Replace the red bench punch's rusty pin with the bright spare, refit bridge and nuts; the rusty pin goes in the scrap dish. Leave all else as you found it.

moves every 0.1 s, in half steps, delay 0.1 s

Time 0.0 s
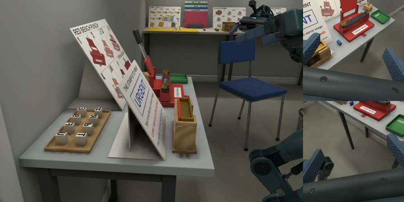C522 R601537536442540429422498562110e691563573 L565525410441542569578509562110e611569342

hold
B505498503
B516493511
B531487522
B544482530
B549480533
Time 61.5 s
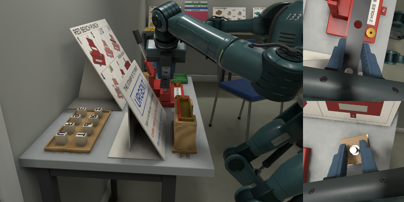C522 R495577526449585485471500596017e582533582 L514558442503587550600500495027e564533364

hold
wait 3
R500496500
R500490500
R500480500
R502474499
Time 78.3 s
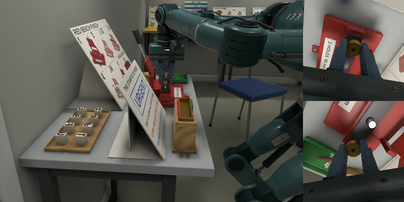C522 R515567495500600500432500427023e561524553 L514567451500600500400500491023e552523386

hold
L500500500
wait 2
L500500500
R498500501
R496502502 L501504502
R496504502 L499508503
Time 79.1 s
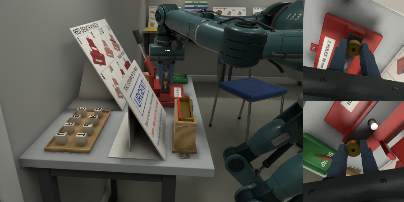C522 R515568495500600500434500425023e561524553 L514567451500600500401500489023e552523386

R498508501 L498510501
R500510500 L500510500
R500510500 L500508500
R500510500 L500508500
R500508500
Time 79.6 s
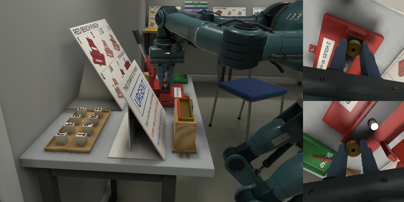C522 R515570495500600500434500425023e561525553 L514570451500600500401500489023e552525386

R500504500
hold
hold
R500502500498534501500 L500500500500536500500
R500502500498572501500 L500500500500572500500
R500502500500598500500 L500502500500598500500
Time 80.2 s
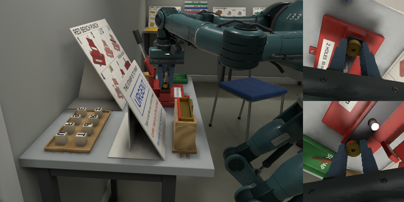C522 R515570495500600500423500436023e561526554 L514570451500600500400500506023e552525386

R499502498500610500500 L500502500500610500500
R499502498500614500500 L500502500500614500500
R499502498501616502500 L500502500500616500500
R497502499501616502500 L500502500501616502500
R497502499498616501500 L500502500501616502500
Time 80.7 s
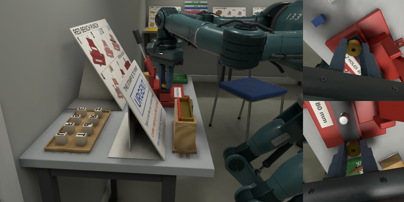C522 R515570495500600500405500530023e561526553 L514570451500600500450500587023e552525386

R497502499499614503500 L500502500500614500500
R497502499501616502500 L500502500500616500500
R497502499500618500500 L500502500500616500500
R497502499501616502500e500496500 L500502500502614499500
R496502500501614502500 L500502500500616500500
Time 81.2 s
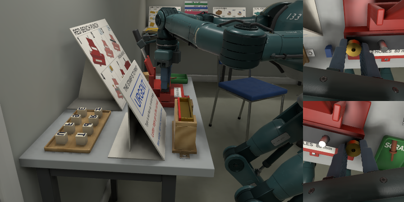C522 R515570495500600500478500598023e561527554 L514570451500600500549500587023e552524386

R496502500500616500500 L501502502500618500500
R496502502501616502500 L501502502502614499500
R496502502501616502500 L501502502500616500500
R496502502500616500500 L501502502500616500500
R496502502500614500500 L500502500502614499500
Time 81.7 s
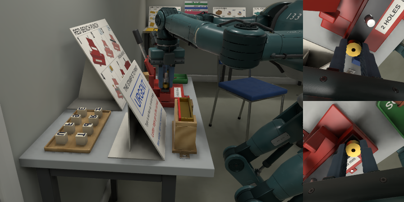C522 R515571495500600500573500568023e561527553 L514570451500600500600500501023e552524386

R496502502501606502500 L501502502502604499500
R496502502501582502513 L501502502500582500513
R499502503500516500500 L501502502500518500500
R501502502500446500500 L500500500500446500500
R500500500500404500500 L500498500502402499500
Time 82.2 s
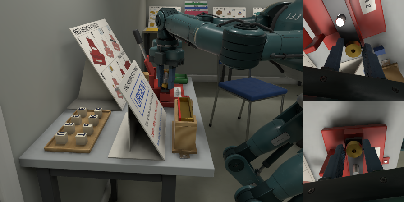C522 R515571495500600500598500520036e561528554 L514571451500600500585500448036e552524386

R500500500500388500500 L500500500500388500500
R500500500500384500500 L500500500500384500500
R500500500500386500500 L500500500500386500500
R500500500500386500500 L500500500500384500500
R500500500500384500500 L500500500500384500500e499496498
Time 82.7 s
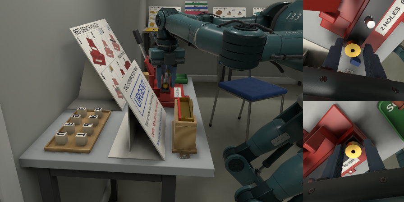C522 R515571495500600500536500593036e561527554 L514571451500600500590500544036e552525386

R500500500500384500500 L500500500500384500500
R500500500500384500500 L500500500500384500500
R500500500500384500500 L500500500500386500500
R500500500500384500500 L500500500500384500500
R500500500500386500500 L500500500500384500500
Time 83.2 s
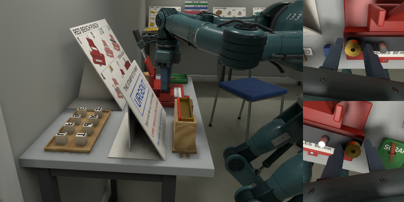C522 R515571495500600500437500578036e561526554 L514571451500600500507500600036e552525386

R500500500500384500500 L500500500502384499500
R500500500500384500500 L500500500502386499500
R500500500500384500500 L500500500499386498500
R500500500500384500500 L500500500499384498500
R500500500500386500500 L500500500499384498500e501494497
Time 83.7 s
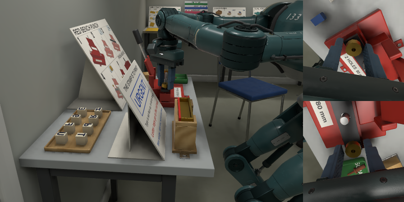C522 R515571495500600500401500486036e561526554 L514571451500600500418500557036e552525387

R500500500500392500500 L500500500500390500500
R500500500500412500481 L500500500500412500481
R500500500500480500500 L500500500500482500500
R500500500500552500500 L500500500500552500500
R500500500500596500500 L500500500500596500500
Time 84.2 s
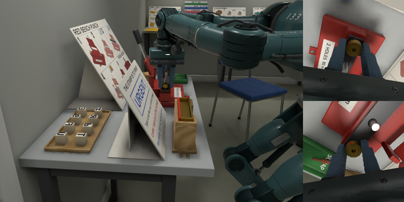C522 R515571495500600500429500429025e561525554 L514571451500600500400500496025e552525386

R500500500500612500500 L500500500500612500500
R500500500500616500500 L500500500500616500500
R500500500500616500490 L500500500500616500490
R500500500500616500500 L500500500500616500500
R498500501500616500500 L500500500501616502500
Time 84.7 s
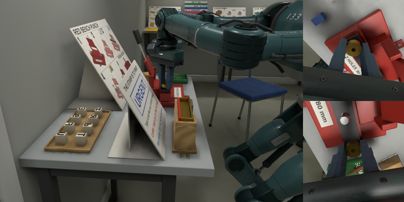C522 R515571495500600500404500527024e561526554 L514571451500600500447500585024e552524386

R498500501498616501500 L500500500501618502500
R498500501498616501500 L498500501500616500500
R498500501500616500500 L499500503500616500500
R498500501500618500500 L499500503501616502500
R498500501500616500500 L499500503503616501500
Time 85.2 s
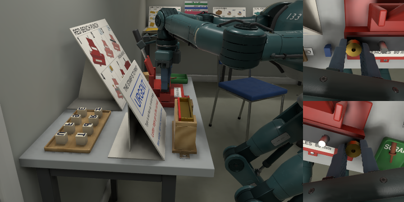C522 R515571495500600500475500597024e561527554 L514571451500600500547500588024e552524386

R498500501501614502500 L499500503500616500500
R498500501501616502500 L499500503500616500500
R498500501500618500500 L499500503502616499500
R498500501500616500500 L499500503503616501500
R498500501500614500500 L502500504503614501500
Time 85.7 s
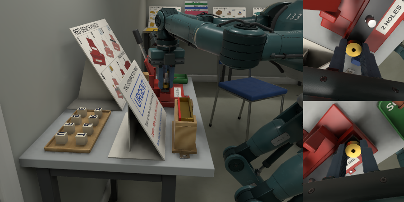C522 R515571495500600500571500570024e561528553 L514571451500600500600500504024e552524386

R498500501500608500500 L502500504500608500500
R499500503500594500500 L502500504500594500500
R499500503500558500500 L502500504502560499500
R499500503501524502500 L502500504502524499500
hold
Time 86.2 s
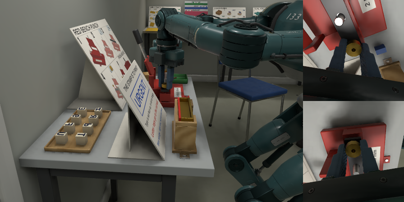C522 R515571495500600500600500504024e561529553 L514571451500600500576500435024e552524386

R499500503500500500500
hold
hold
R499500503500462500512 L502500504500460500512
R499500503500422500500 L502500504500420500500
R500500500500396500500 L501500502500396500500
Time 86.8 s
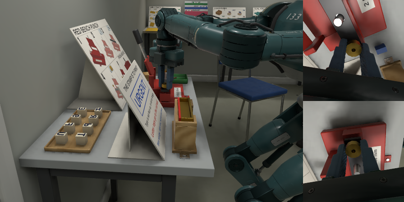C522 R515571495500600500598500519034e561529553 L514571451500600500585500448030e552524387

R501500497500388500500 L499500498502390499500
R501500497500384500500 L499500498502386499500
R502500499501384502500 L500500500500384500500
R500500500501384502500 L500500500500384500500
R500500500500384500500 L500500500500384500500e499496498
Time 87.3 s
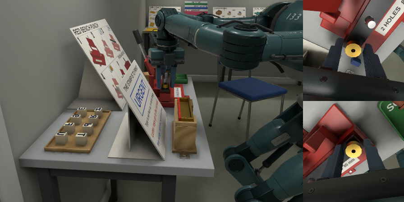C522 R515571495500600500536500593036e561527554 L514571451500600500590500544036e552525386

R500500500500384500500 L500500500499384498500
R500500500500384500500 L500500500499384498500
R500500500500384500500 L500500500500384500500
R500500500502386499500 L500500500500384500500
R500500500502384499500 L500500500500384500500
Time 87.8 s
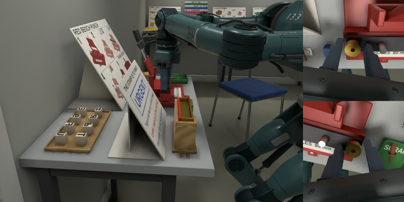C522 R515571495500600500446500584036e561527554 L514571451500600500517500599036e552525386

R500500500500384500500 L500500500500386500500
R500500500500384500500 L500500500500384500500
R500500500500386500500 L500500500499384498500
R500500500500384500500 L500500500499384498500
R500500500500386500500 L500500500500386500500
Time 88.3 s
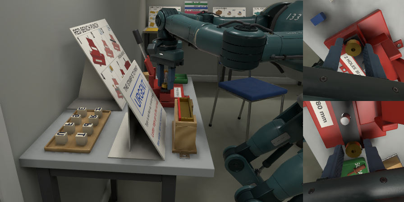C522 R515571495500600500401500485036e561526554 L514571451500600500417500556036e552525387

R500500500500392500500 L500500500500392500500
R500500500500412500481 L500500500500412500481
R500500500500480500500 L500500500500480500500
R500500500500552500500 L500500500500554500500
R500500500500596500500 L500500500500596500500
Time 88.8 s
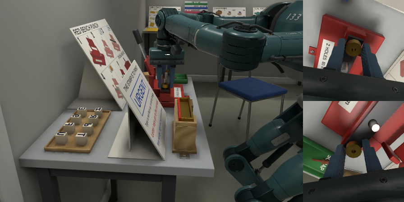C522 R515571495499600500425499434025e561526554 L514571451500600500400500502024e552525386

R500500500500612500500 L500500500500610500500
R500500500500616500500 L500500500500616500492
R500500500500616500500 L500500500500616500500
R500500500500616500490 L500500500500616500500
R500500500498616501500 L498500501500616500500
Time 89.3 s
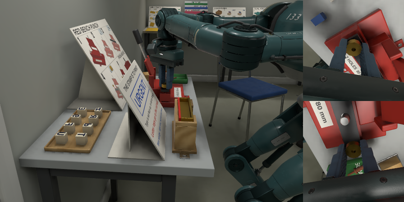C522 R515571495500600500401500517024e561526554 L514571451500600500439500579023e552525386

R500500500498616501500 L498500501501616502500
R500500500500614500500 L498500501501614502500
R500500500500616500500 L498500501501616502500
R500500500500616500500 L499500503501616502500
R500500500500614500500 L499500503501616502500
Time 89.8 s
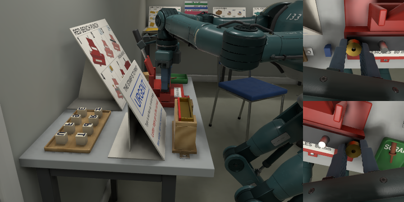C522 R515571495500600500475500597024e561527553 L514571451500600500547500588023e552525386

R500500500498616501500e502498504 L499500503503616501500
R500500500498616501500 L499500503503616501500
R500500500500616500500 L500500504501616502500
R500500500500616500500 L500500504500616500500
R500500500498614501500 L500500504502614499500
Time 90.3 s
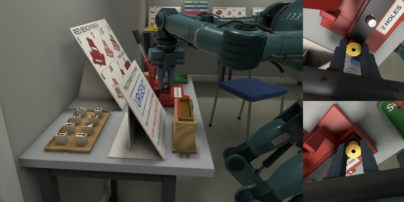C522 R515571495500600500571500570024e561528553 L514571451500600499600500504023e552525386

R500500500498608501500 L502500504502608499500
R500500500500590500512 L502500504502590499513
R500500500500520500500 L502500504502520499500
R500500500500448500500 L502500504502450499500
R500500500500402500500 L500500500500404500500
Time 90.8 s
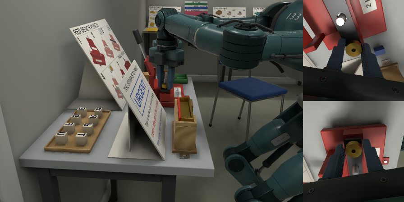C522 R515571495500600500598500520036e561528553 L514571451500600500586500449036e552525386

R500500500500390500500 L500500500500390500500
R500500500500386500500 L500500500500384500500e499496498
R500500500500384500500 L500500500500384500500
R500500500500382500500 L500500500500384500500
R500500500500384500500 L500500500500384500500
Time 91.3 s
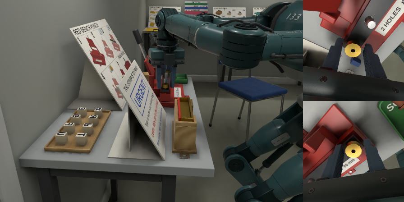C522 R515571495500600500545500589036e561527553 L514571451500600500594500535036e552524386

R500500500500386500500 L500500500500384500500
R500500500500384500500 L500500500500384500500
R500500500500386500500 L500500500500386500500
R500500500500384500500 L500500500499384498500
R500500500500384500500 L500500500501384497500
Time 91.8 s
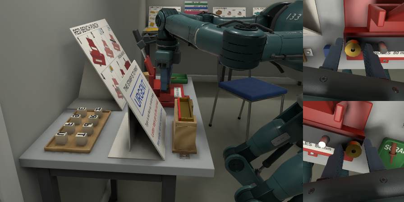C522 R515571495500600500438500579036e561526554 L514571451500600500507500600036e552525387

R500500500500384500500 L500500500500384500500
R500500500500384500500 L500500500500386500500
R500500500500382500500 L500500500500384500500
R500500500500384500500 L500500500500382500500e501496497
R500500500500386500500 L500500500499384498500
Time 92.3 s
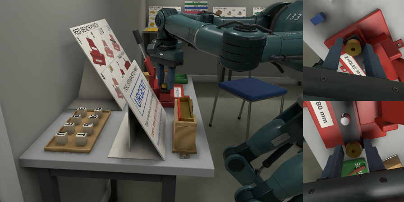C522 R515571495500600500401500485036e561526554 L514571451500600500417500556036e552525386

R500500500500392500500 L500500500499392498500
R500500500500406500500 L500502500500406500500
R500500500500442500500 L500500500500442500500
hold
hold
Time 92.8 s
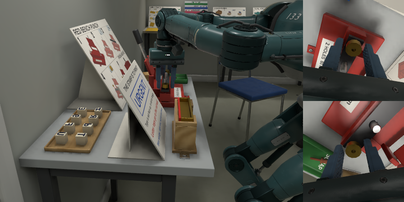C522 R515571495500600500438499421036e561525554 L514571451500600500401500483036e552525387

hold
R500500500500538500481 L500500500500538500481
R500500500500578500500 L500500500500578500500
R500500500500602500500 L500500500500602500500
R500500500500612500500 L500500500501612502500
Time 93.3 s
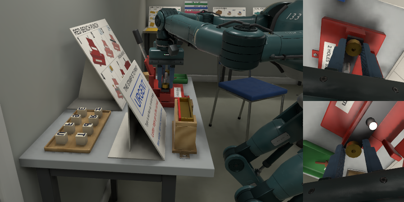C522 R515571495500600500415499447026e561526554 L514571451500600500402500519025e552525387

R500500500500616500500 L500500500501616502500
R500500500500616500500 L500500500501616502500
R500500500500616500500 L500500500500616500490
R500500500500616500490 L498500501500616500500
R500500500500616500500 L498500501501616502500
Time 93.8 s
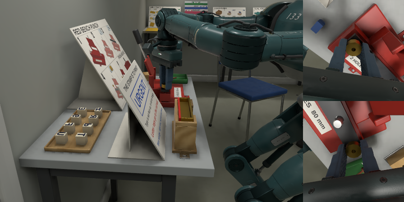C522 R515571495500600500407500537025e561526554 L514571451500600500456500590024e552525386

R500500500500616500500 L498500501501616502500
R500500500500616500500 L498500501501616502500
R500500500500616500500 L499500503501616502500
R500500500498616501500 L499500503501616502500
R500500500498614501500 L499500503502616499500
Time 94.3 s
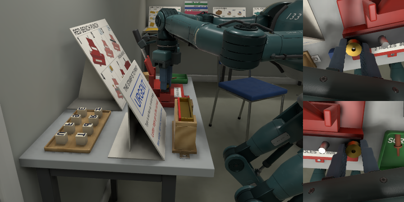C522 R515571495500600500496500600025e561527554 L514571451500600500564500576024e552525386

R500500500500616500500 L499500503502616499500
R500500500500616500500 L499500503501616502500
R500500500500616500500 L500500504503616501500
R500500500500614500500 L500500504502614499500
R500500500500608500500 L502500504502608499500
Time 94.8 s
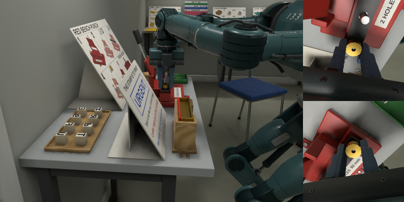C522 R515571495500600500584500554025e561528553 L514571451500600500599500483024e552525386

R500500500500588500511 L502500504500590500512
R500500500500518500500 L502500504500520500500
R500500500500448500500 L502500504500448500500
R500500500500404500500 L500500500502402499500
R500500500500390500500 L500502500502388499500
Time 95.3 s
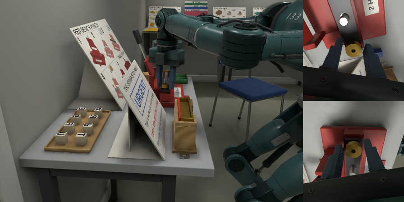C522 R515571495500600500593500537036e561528553 L514571451500600500593500464036e552525387

R500500500500386500500 L500500500500386500500
R500500500500384500500 L500500500500386500500
R500500500500384500500 L500500500500386500500e499494498
R500500500500384500500 L500500500499384498500
R500500500500386500500 L500500500499384498500
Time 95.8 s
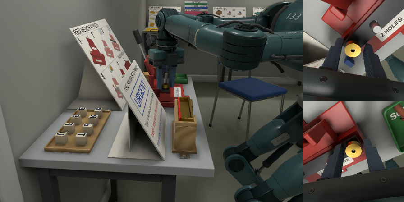C522 R515571495500600500516500599036e561527553 L514571451500600500579500562036e552524386

R500500500500384500500 L500500500500384500500
R500500500500384500500 L499500498500384500500
R500500500500384500500 L500500500500384500500
R500500500500384500500 L500500500500384500500
R500500500500384500500 L500500500500384500500
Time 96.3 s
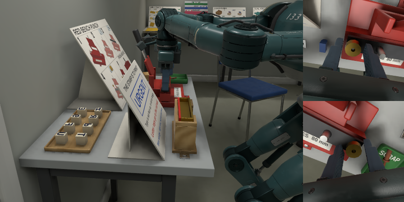C522 R515571495500600500423500563036e561527554 L514571451500600500486500599036e552525386

R500500500500386500500 L500500500499386498500
R500500500500384500500 L500500500499384498500
R500500500500384500500 L500500500499384498500
R500500500500384500500 L500500500500384500500
R500500500500392500500 L500500500500392500500
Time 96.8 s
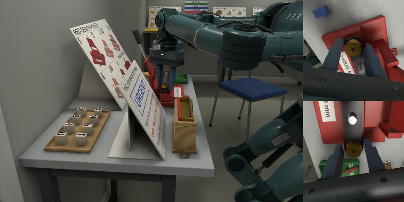C522 R515571495500600500406500466036e561526554 L514571451500600500408500538036e552525386

R500500500500412500481 L500500500500412500481
R500500500500480500500 L500500500500480500500
R500500500500552500500 L500500500500552500500
R500500500500596500500 L500500500500596500500
R500500500500610500500 L500500500500610500500
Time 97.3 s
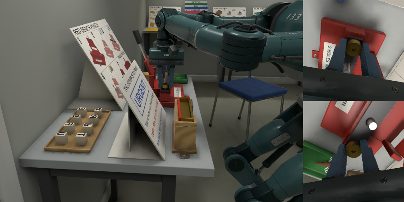C522 R515571495500600500415499448024e561526554 L514571451500600500402500519025e552525386

R500500500500616500500 L500500500500614500500
R500500500500618500490 L500500500500618500490
R500500500500614500500 L500500500500616500500
R500500500500614500500 L500500500500616500500
R500500500500616500500 L498500501501616502500
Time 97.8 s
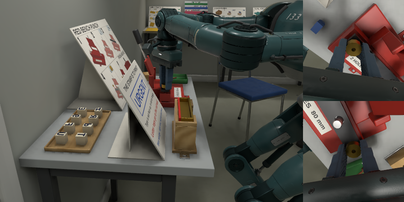C522 R515571495500600500411500546024e561527554 L514571451500600500466500594024e552525386

R500500500500618500500 L498500501501616502500
R500500500500616500500 L499500503501616502500
R500500500498614501500 L499500503501616502500
R500500500498616501500 L499500503501616502500
R500500500500616500500e501494502 L499500503503616501500
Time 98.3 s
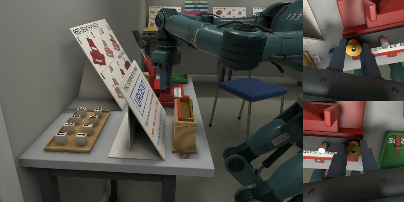C522 R515571495500600500496500600024e561528554 L514571451500600500565500576024e552525386

R500500500500616500500 L499500503503616501500
R500500500500616500500 L499500503503616501500
R500500500500616500500 L500500504500614500500
R500500500500614500500 L500500504500614500500
R500500500500608500500 L502500504502608499500
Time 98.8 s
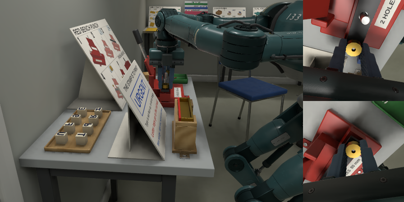C522 R515571495500600500584500554023e561527554 L514571451500600499599500484024e552525386

R500500500500594500500 L502500504502596499500
R500500500500560500500 L502500504502560499500
L502500504502524499500
hold
hold
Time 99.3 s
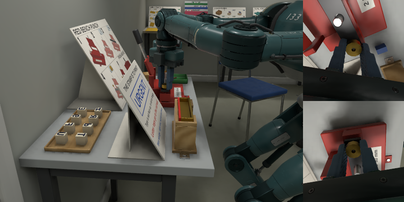C522 R515571495500600500600500502023e561528553 L514571451500600500575500434024e552525386

R500500500500462500513 L502500504502460499511
R500500500500422500500 L501500502500420500500
R500500500500398500500 L500500500500396500500e500496496
R500500500500390500500 L501500497500390500500
R500500500500384500500 L502500499500386500500
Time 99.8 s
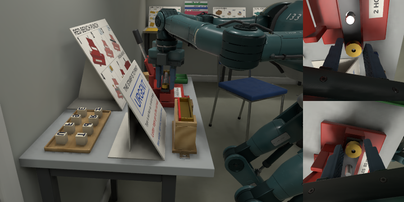C522 R515571495500600500584500554036e561527554 L514571451500600500599500484035e552524386

R500500500500384500500 L500500500500384500500
R500500500500384500500 L498500501500384500500
R500500500500384500500 L500500500500384500500
R500500500500386500500 L500500500500386500500
R500500500500386500500 L500500500500386500500
